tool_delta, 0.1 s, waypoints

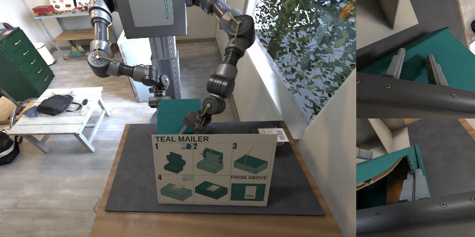R -137 612 546, -4 49 -87, -100 6 7, 2. L -16 616 434, -60 78 -17, -68 -39 62, 40. Base. Camera 731, -5 74 67, 100 7 0

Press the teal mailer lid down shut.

R500500503500500500522 L496499504500499500501 B500500500
